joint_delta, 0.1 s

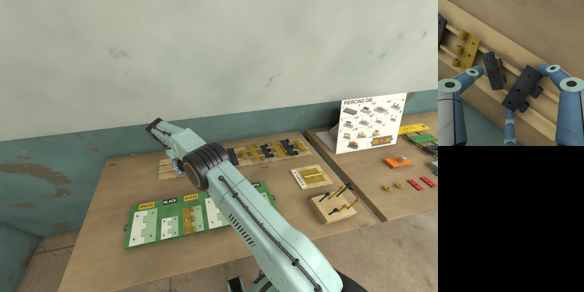R joints -29 66 38 -20 79 -55, 594 264 881, 0 -31 -95, 0 95 -31, 107, tips 0 -60 148, 55 27 147, -57 29 147. Torso joints 285. Base. Head -12 46. Camera 51 194 1538, 68 -14 -72, -20 -98 0

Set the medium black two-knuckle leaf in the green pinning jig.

R500496503500503500484t500501500i487496501m513496501 B500500500 E500500
